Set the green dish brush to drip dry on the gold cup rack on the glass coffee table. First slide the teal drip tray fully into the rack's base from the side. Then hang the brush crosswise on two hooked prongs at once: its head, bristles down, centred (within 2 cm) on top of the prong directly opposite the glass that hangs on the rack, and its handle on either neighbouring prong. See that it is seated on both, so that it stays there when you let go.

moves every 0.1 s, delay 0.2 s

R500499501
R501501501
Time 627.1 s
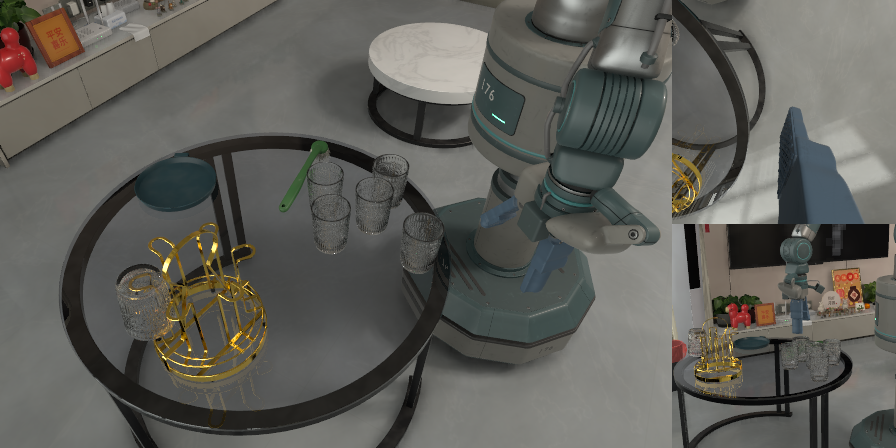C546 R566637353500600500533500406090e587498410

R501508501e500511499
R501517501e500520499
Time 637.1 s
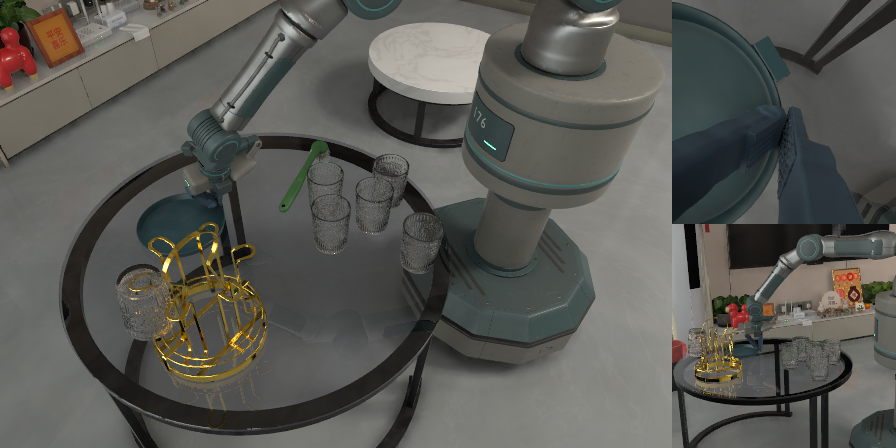C546 R437703460482593532583497556001e515576458

R525498474500517500500
R522499476500515499500
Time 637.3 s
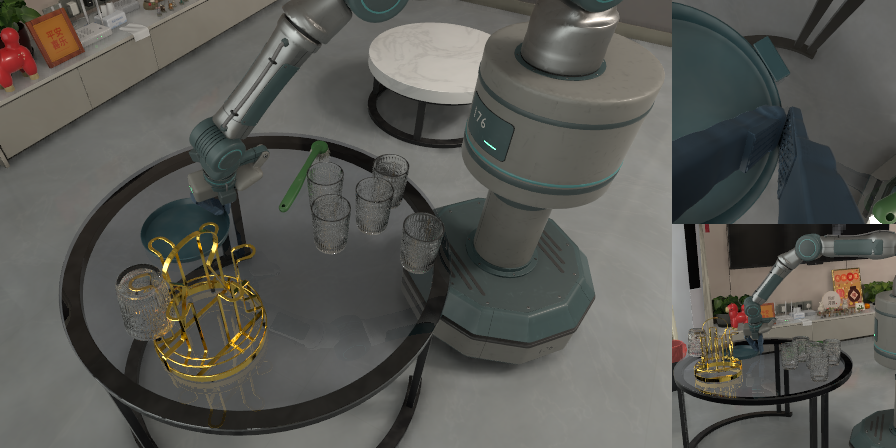C546 R443703453487593534591497542001e517575452

R516499482500512499500
R511499488499508500520
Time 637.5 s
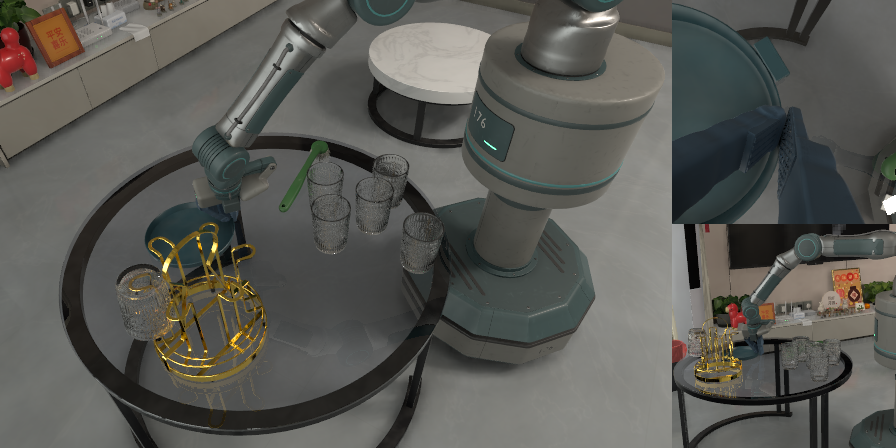C546 R447702449490593535594497534001e518575450

R506499494499504500500
hold
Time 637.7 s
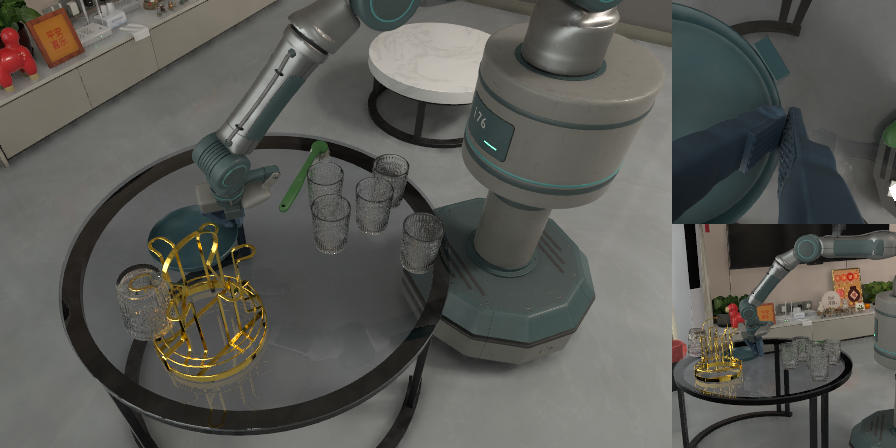C546 R450703445493593536597497526001e518576447

R501499500
hold
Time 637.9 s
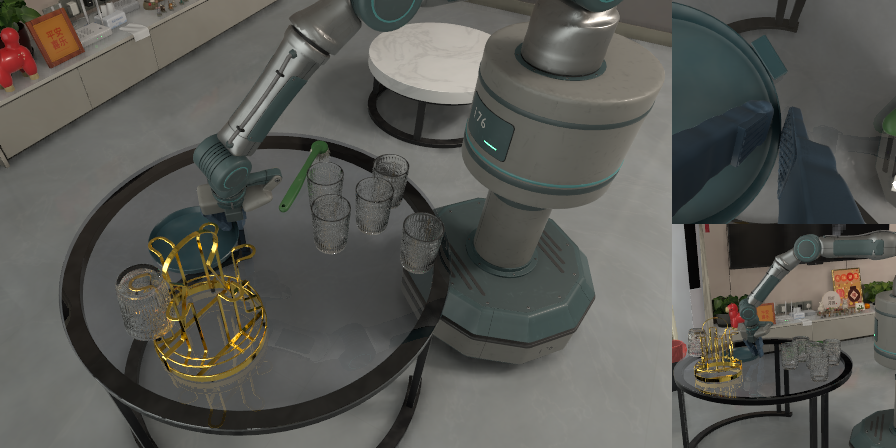C546 R451703444494593536597497524026e519576446

hold
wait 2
R500498501
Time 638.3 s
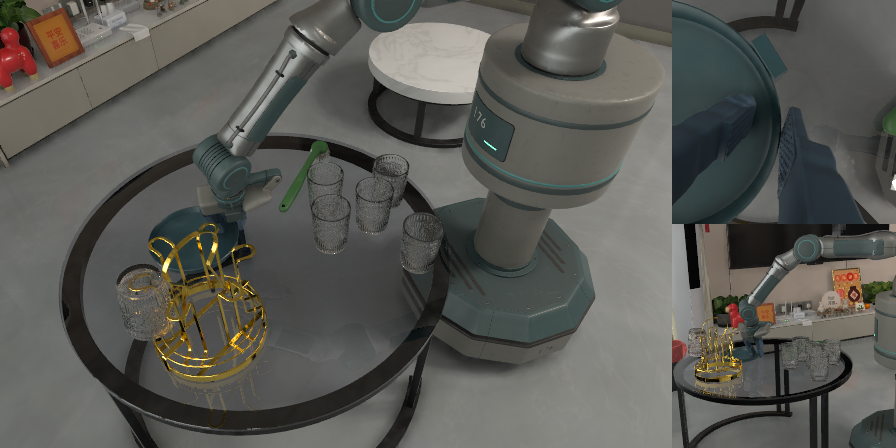C546 R451703444494593535597497524026e519576446

R500498502
hold
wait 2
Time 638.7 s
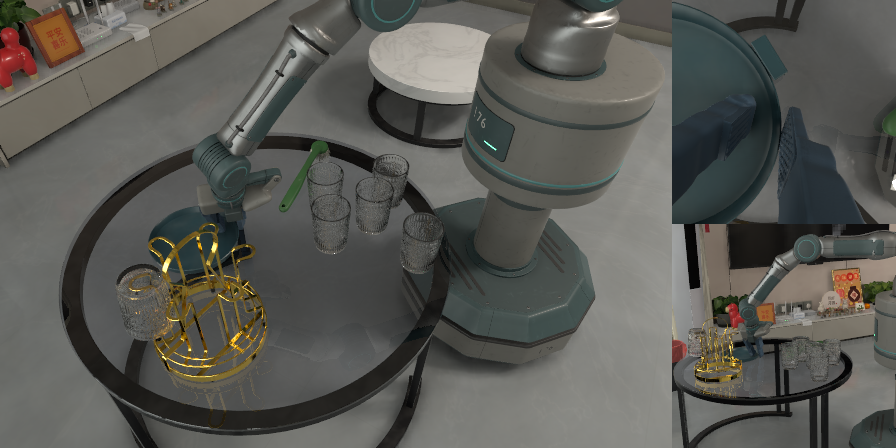C546 R450703444494593535597497524026e519576447

R501490500
R501482500500499500503
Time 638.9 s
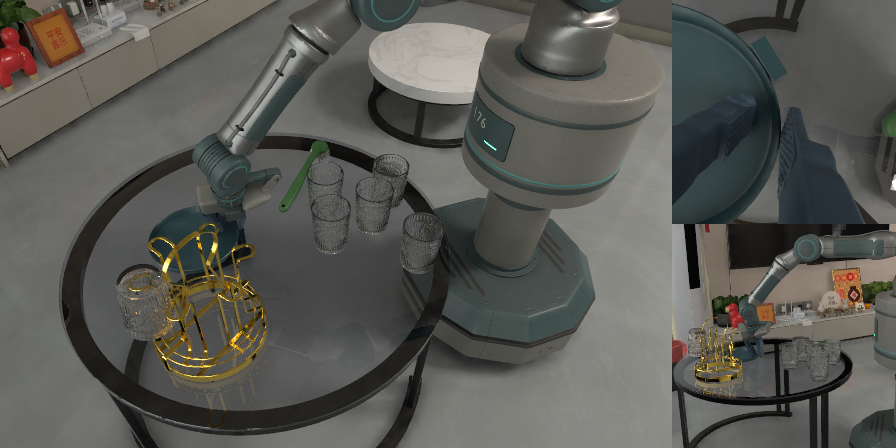C546 R450703444494593535597497524026e519576447

R500480501496494500500
R499485503492489499500
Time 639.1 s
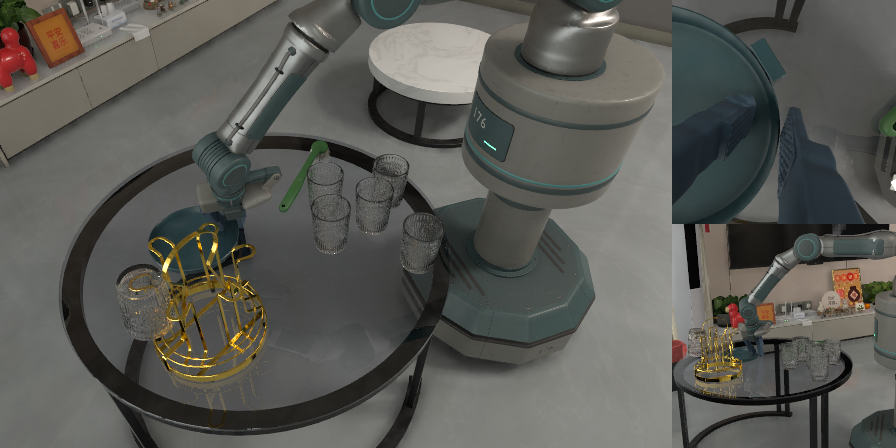C546 R450699444494593535597497524029e519572447

R497488507490486499500
R496491509489484498504
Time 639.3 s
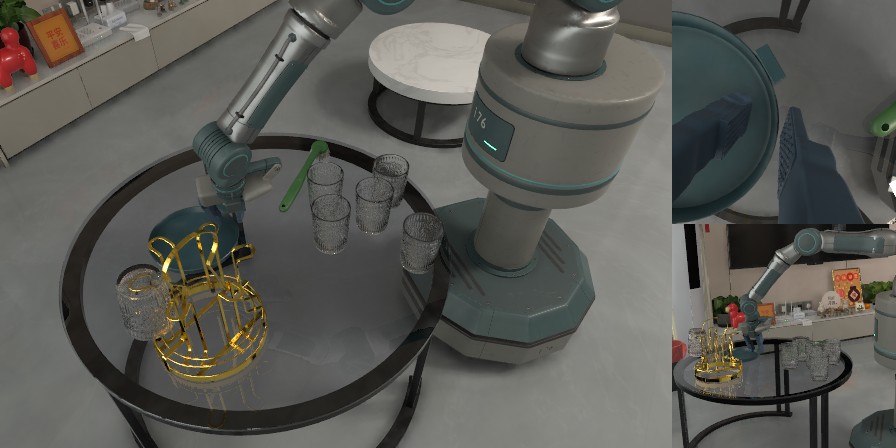C546 R450696445492595530595498532029e519567449

R496493511488484497500
R495494513488484496503
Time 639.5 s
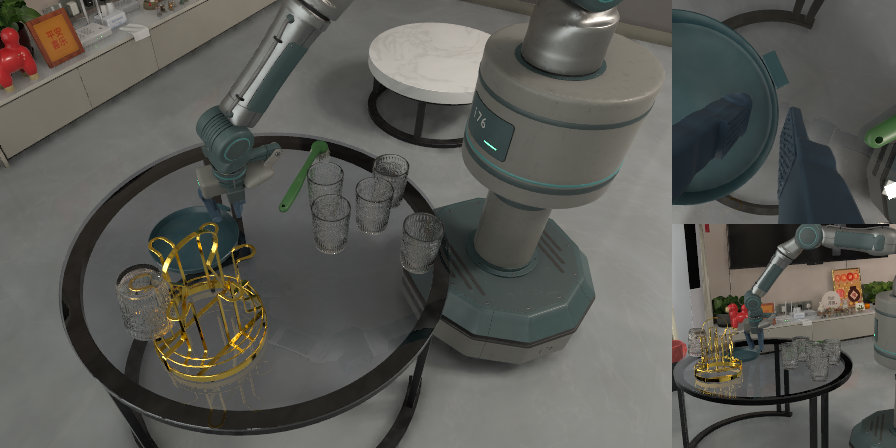C546 R449695446490597524592500539033e519564450

R496493512488484496500
R497493511489483495500
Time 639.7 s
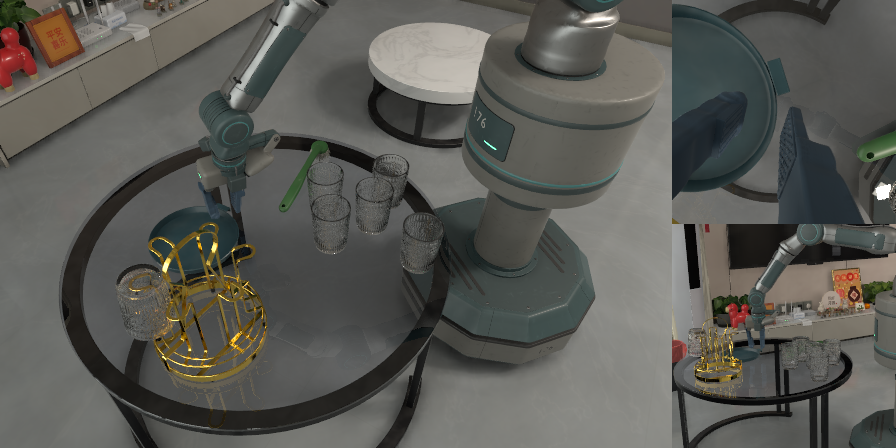C546 R448694448490598515587501550036e518560455

R497492511489483495500
R497492511489483494500
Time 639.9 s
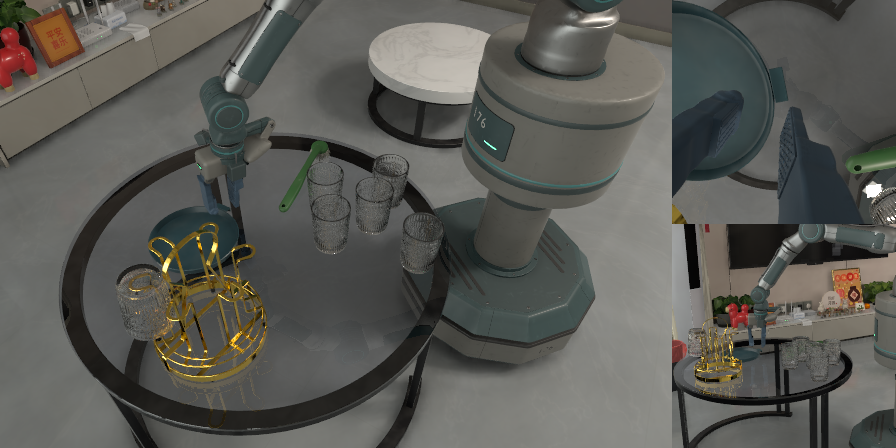C546 R447693451492600505581504559036e517558460

R497494511490484494500
R498497510491485494500
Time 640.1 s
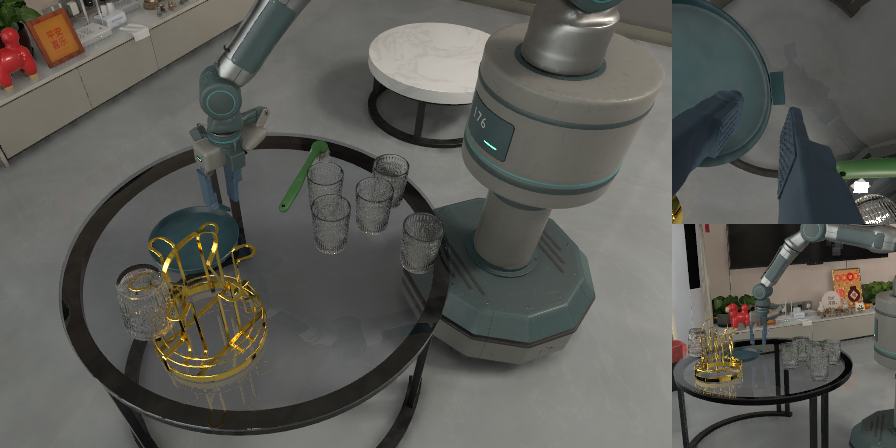C546 R447692453495600497573506568036e516558465

R499501507494488495500
R501503503496492496500
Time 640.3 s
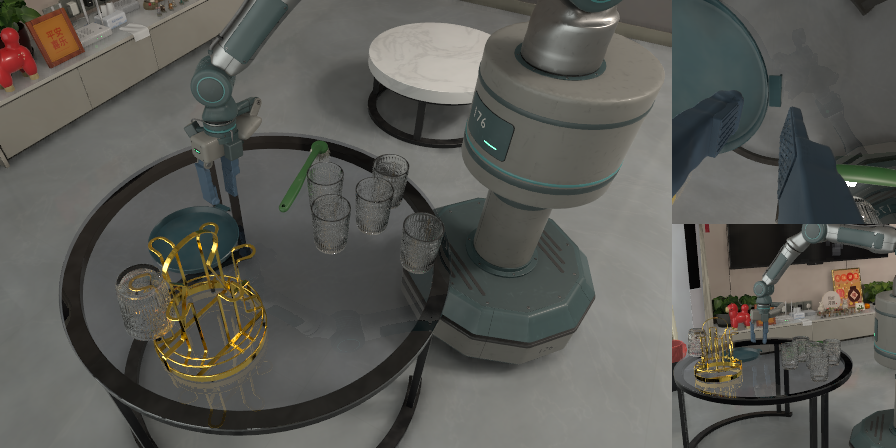C546 R446691456502599488564508577036e514561472

hold
hold
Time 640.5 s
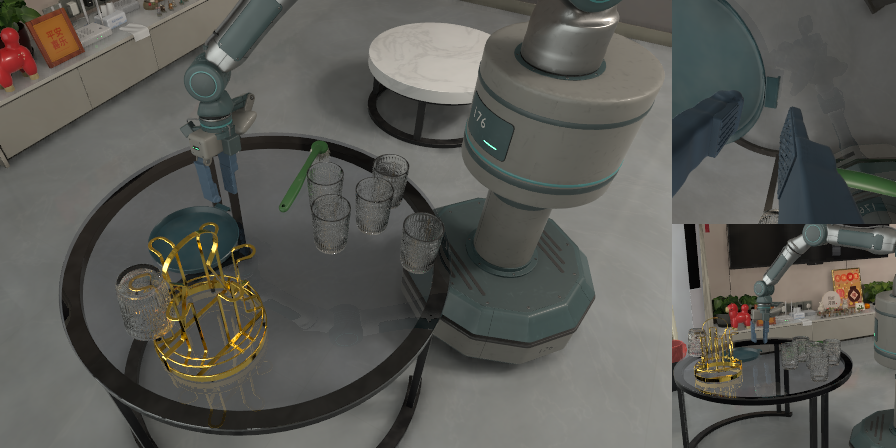C546 R445691456505599486559509580036e514562473

hold
hold
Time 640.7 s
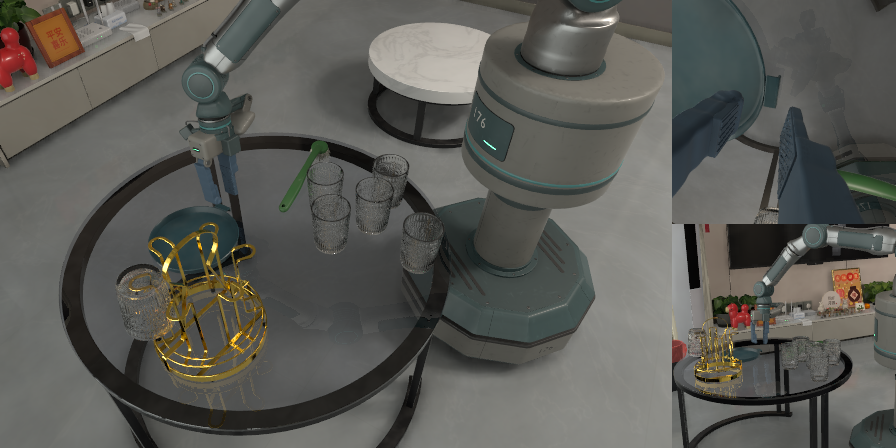C546 R446692456506599485558509581036e513564473

R499500499500497500500
R497501498500493500500
R495505497500490500500
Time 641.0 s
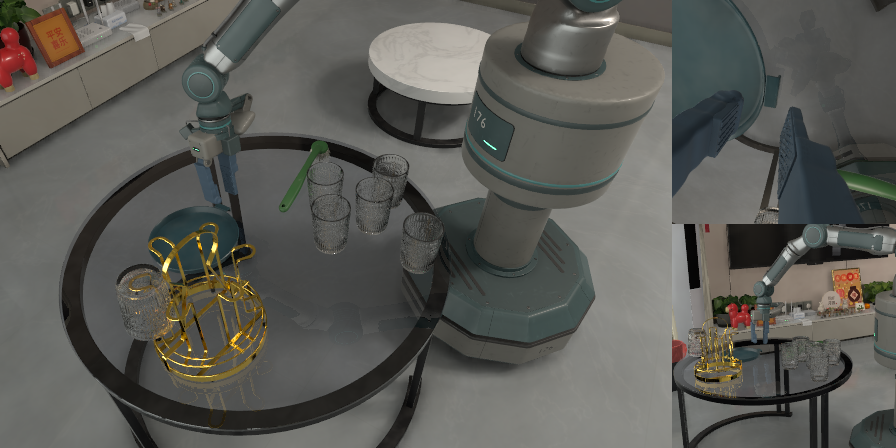C546 R446692456506599485558509581036e513565473

R494510497500489500500
R496515498500492500500
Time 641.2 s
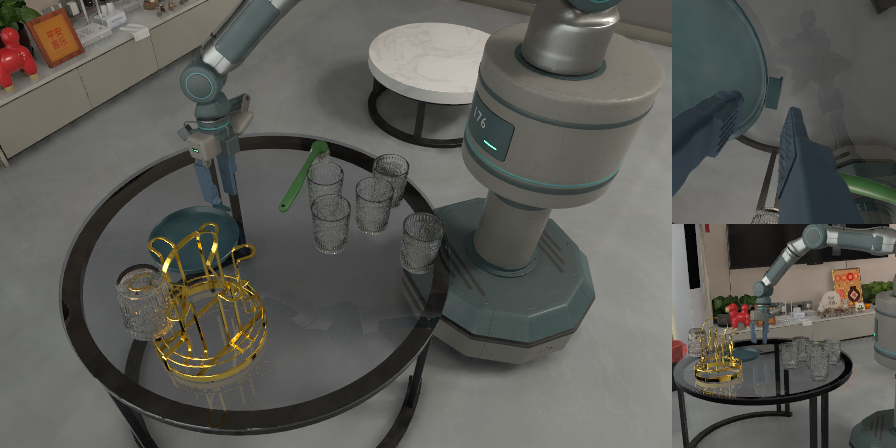C546 R445692456507599485555509583036e513566473

R499519499
R500519499
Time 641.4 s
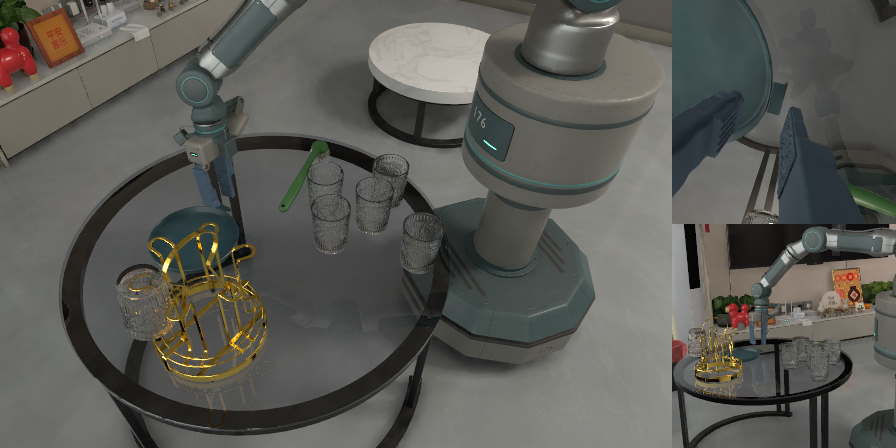C546 R443695455509599486546509588036e512573473

R500516499
R501508500
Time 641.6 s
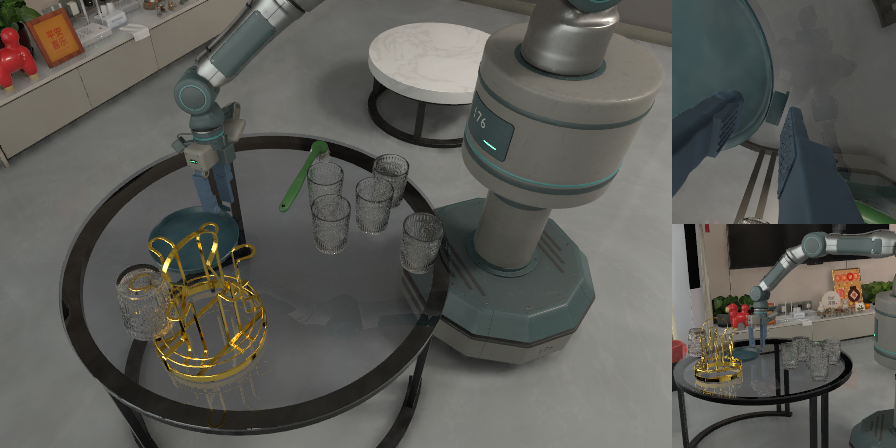C546 R443698455509599486545509589036e512575473

R501502500
hold
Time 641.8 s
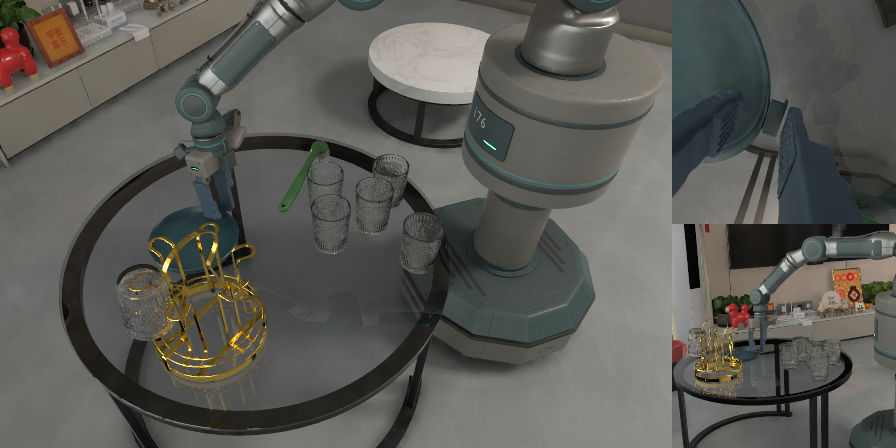C546 R443703455509599486545509589036e512580473

R501499500500500501464
hold
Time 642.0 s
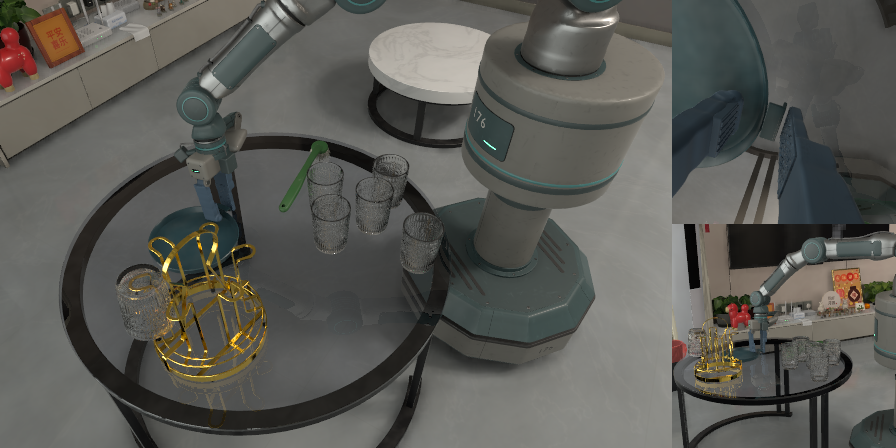C546 R443703455509599486545509589036e512580473

R501498500
hold
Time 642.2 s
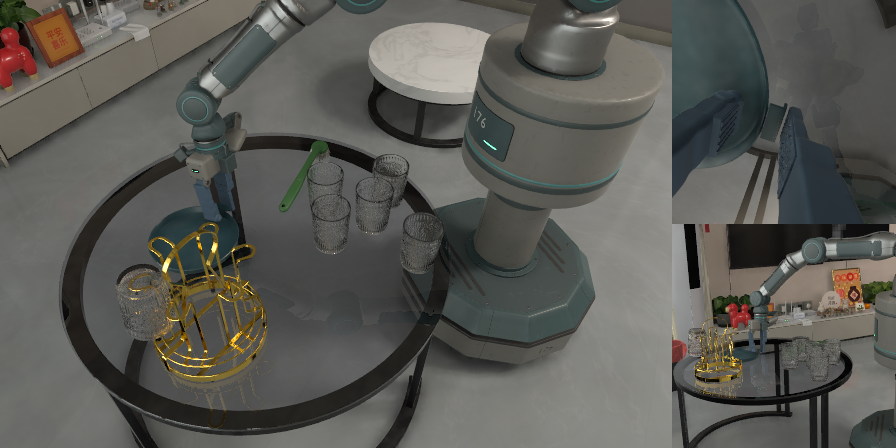C546 R443703455509599486545509589036e512580473

hold
hold
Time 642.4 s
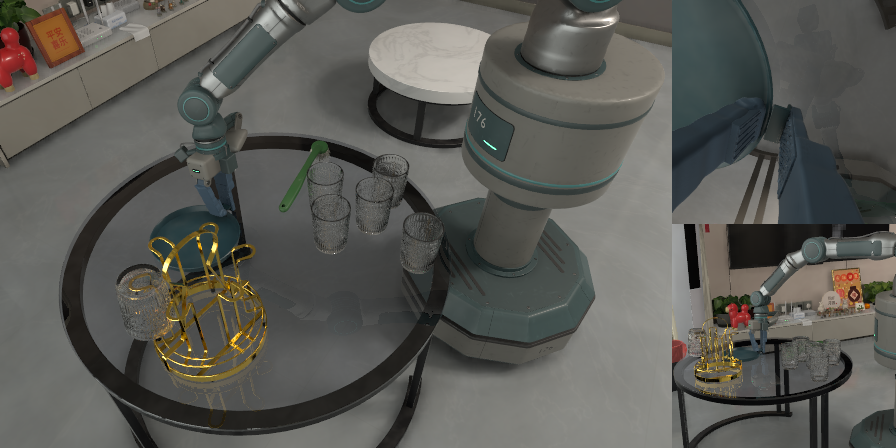C546 R443703455508599486545509589017e512580473

hold
R501498499500500500500
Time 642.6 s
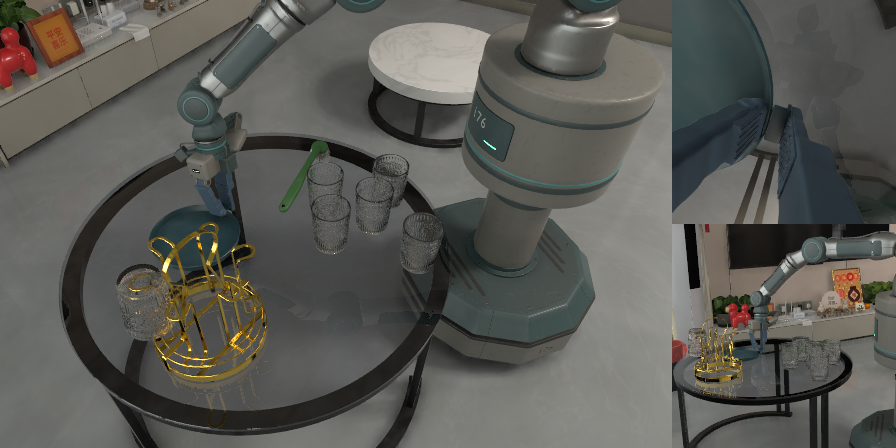C546 R443703455508599486545509589017e512580473

hold
hold
hold
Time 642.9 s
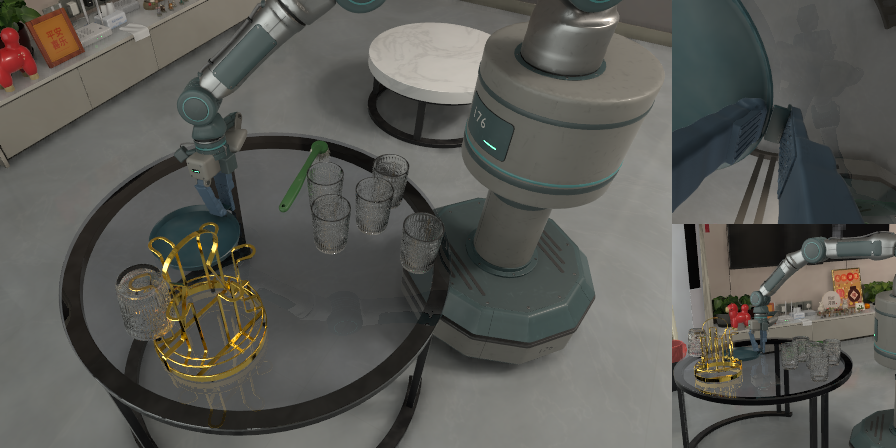C546 R443703455508599486545509589017e512580472

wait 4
R505490499
R511482498500501500500
R521471496500504500500
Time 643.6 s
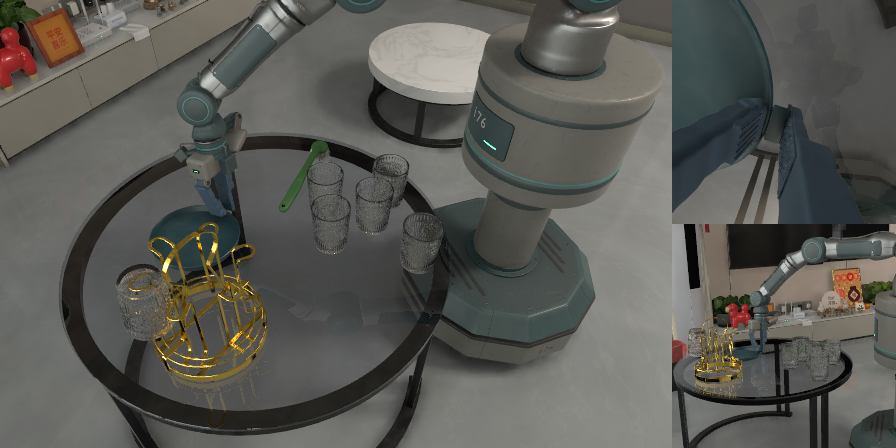C546 R443703455508599486545509589017e512580472

R531466495500508500500
R540463493500512500500
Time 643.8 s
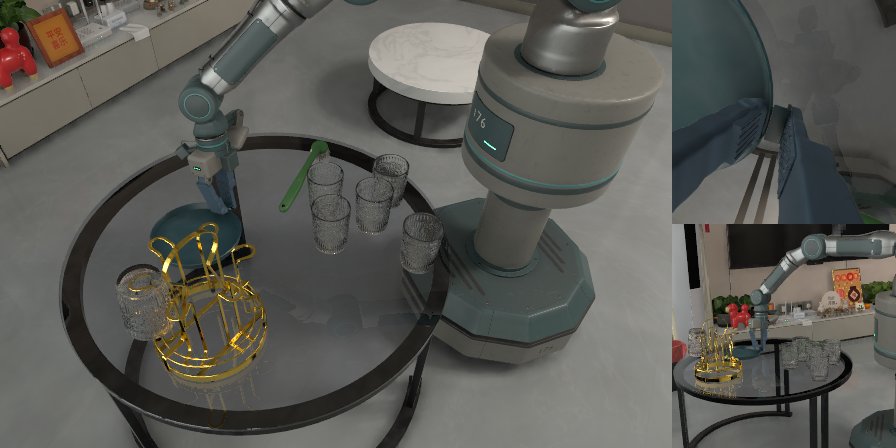C546 R445700455508599486546509589017e512574472

R547465490500514499500
R550468488500515499500
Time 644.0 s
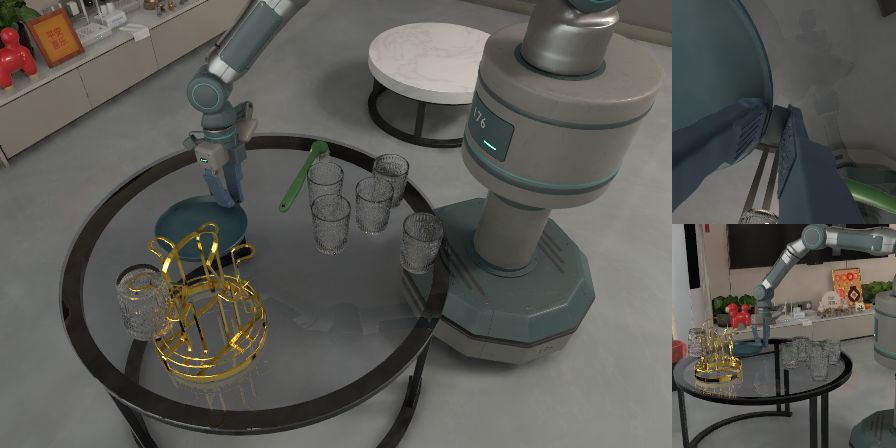C546 R452692454506599486552509585017e515555471

R550470487500515499500
R551472484500516498500
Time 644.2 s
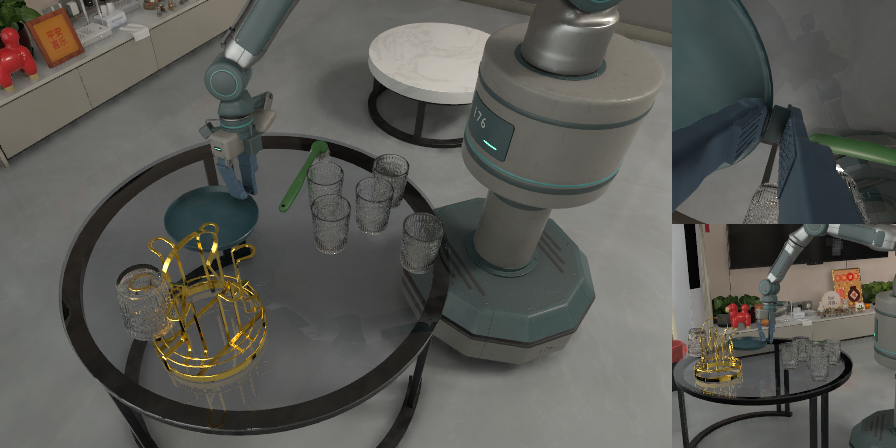C546 R462685451505599485561509579017e520543469

R551474482500516498500
R550476479500515499500
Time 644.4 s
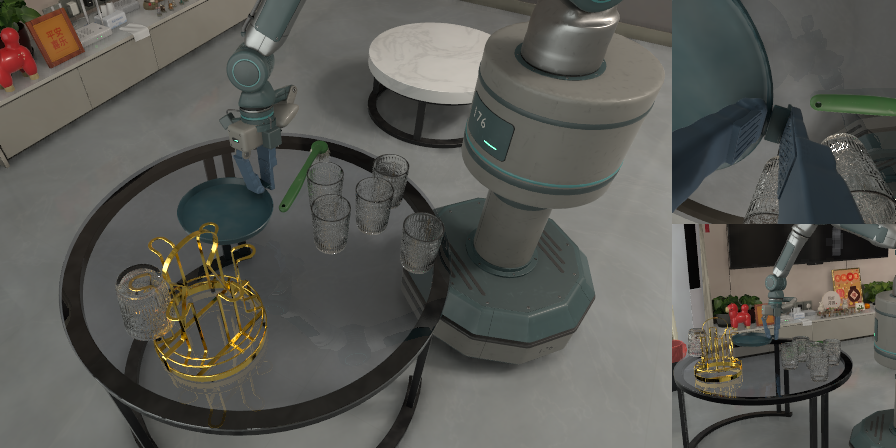C546 R469680449503599485567509573017e522538468

R549478476500515499500
R548481472500515499500
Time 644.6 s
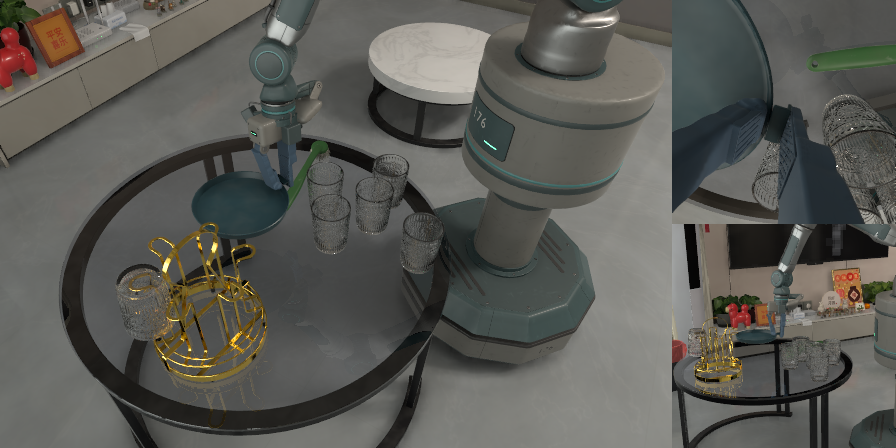C546 R480675446503599485576508565017e527529466

R547483468499515499500
R545486464499515499500
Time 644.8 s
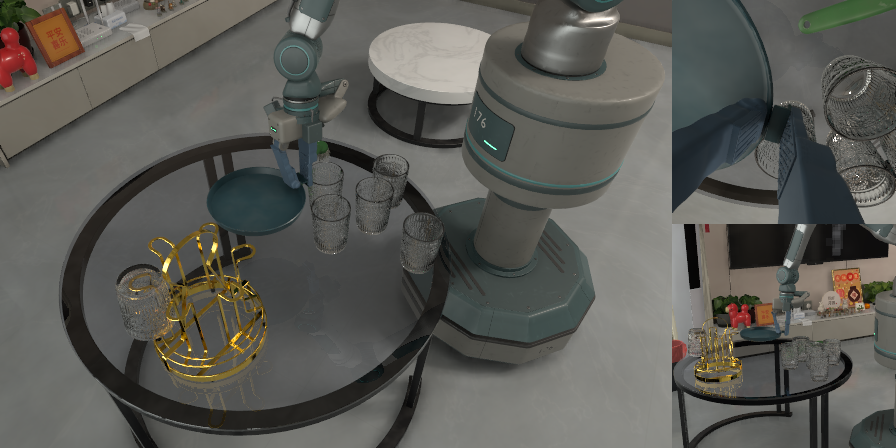C546 R492670439501599485584508554017e535519460

R542489461499516499500
R538493457500516499500
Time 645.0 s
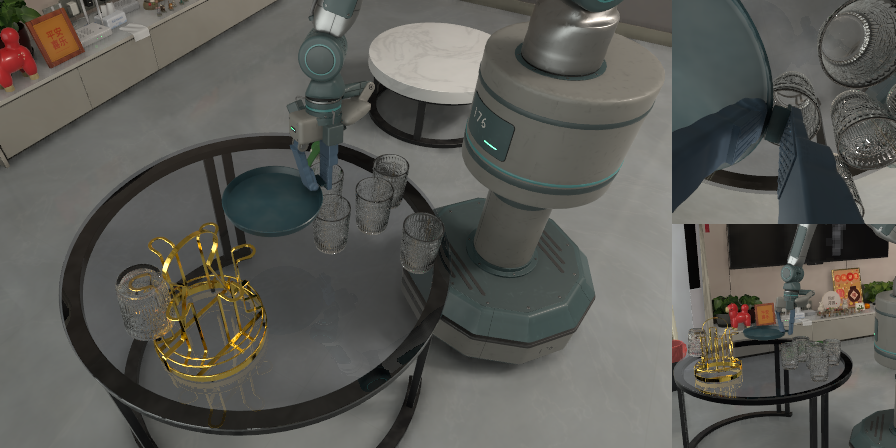C546 R502667433499599485589508545017e541515455

R535496454500515499500
R531500450499515499500
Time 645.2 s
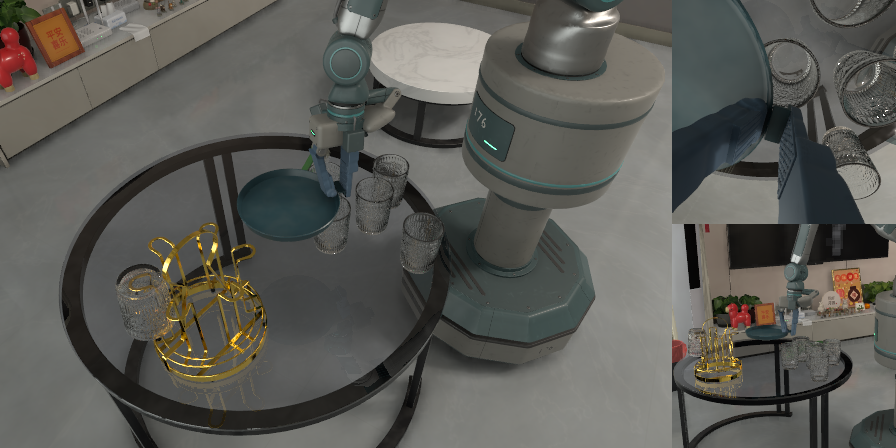C546 R510665424498599485594507534017e546512448

R528503449499515499500
R523506448499516499500
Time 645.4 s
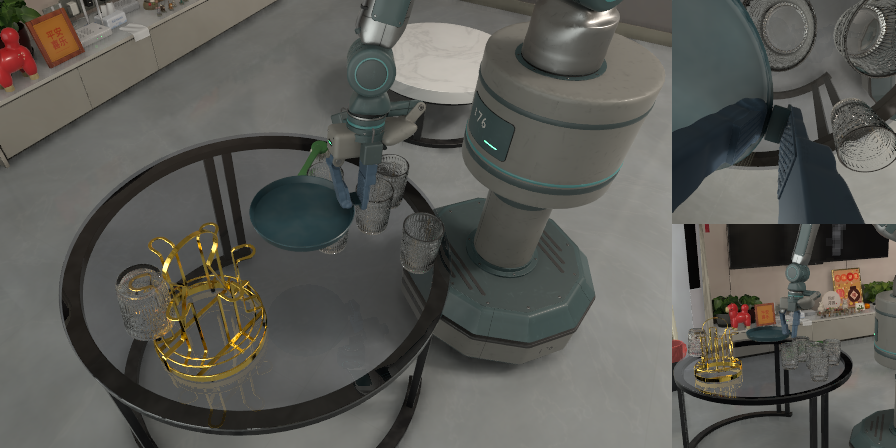C546 R515665417497599486596507526017e548512445

R519508447499516500500
R515510445499516500500
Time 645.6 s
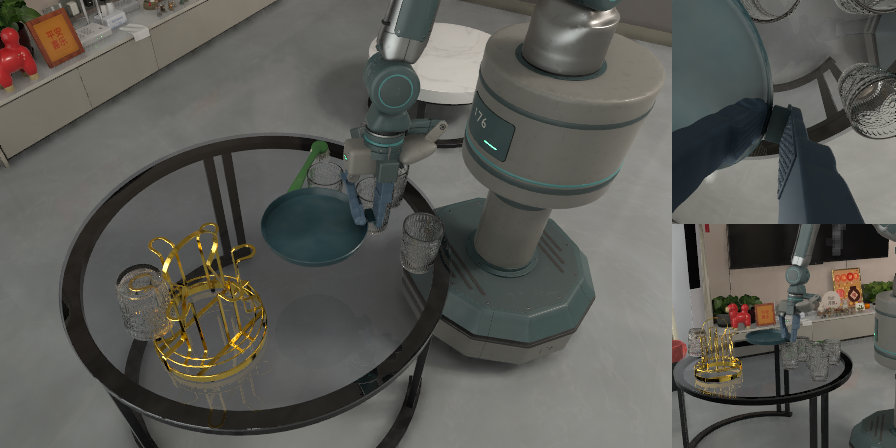C546 R522666404496599486599506513017e554514433

R512511444499516500500
R507513445499516500500
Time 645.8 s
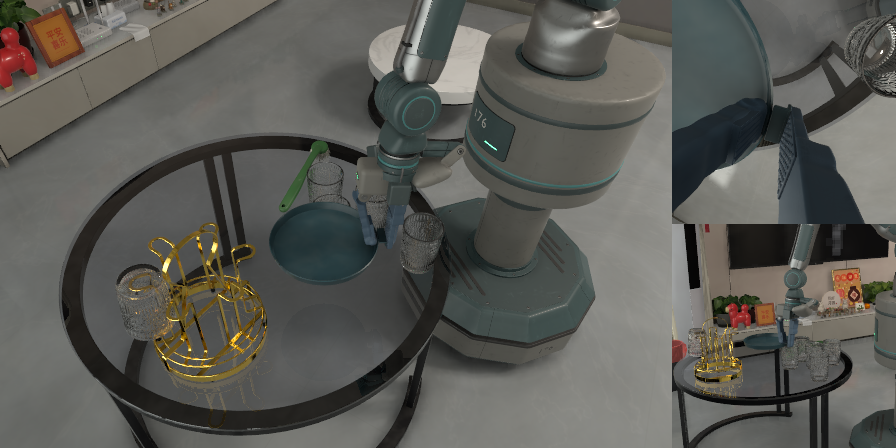C546 R525668396495599487600506504017e556515430

R503514445499516500500
R498515445499516500500
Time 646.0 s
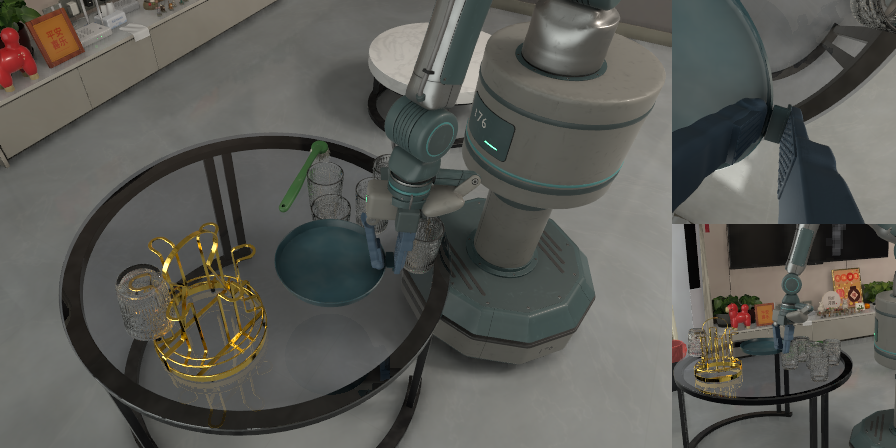C546 R527670384493599487600506493017e559519422

R494516446499516500500
R488517448498516500500
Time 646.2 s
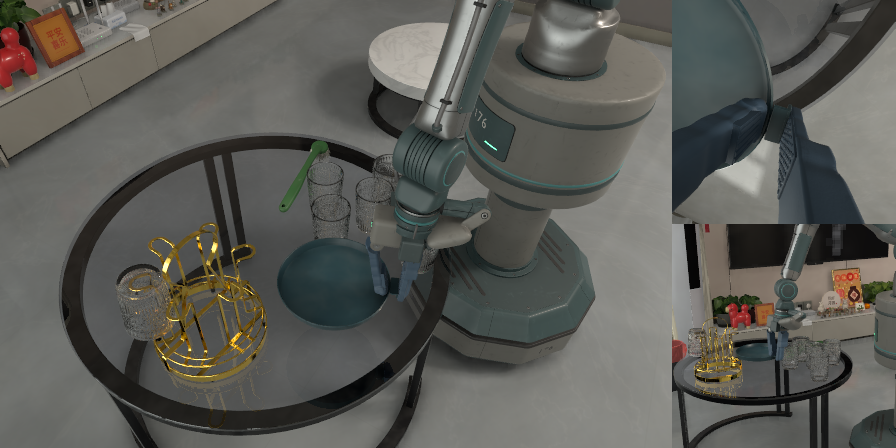C546 R528674373492599488598506482017e561525416

R484517449498516500500
R480518450498516500500
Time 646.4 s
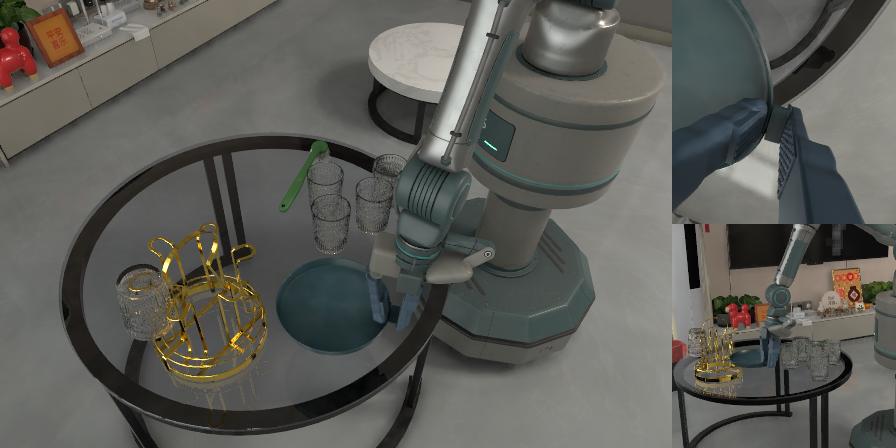C546 R527678361491599489596505471017e562532410

R477520453499515501500
R476524459499513501500
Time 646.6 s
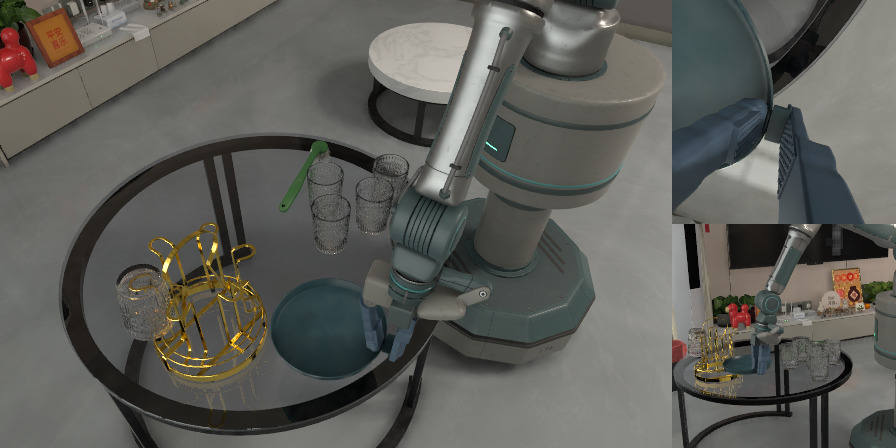C546 R524681350491599490592505460017e562541405

R477526466499511501500
R483523477499507501500
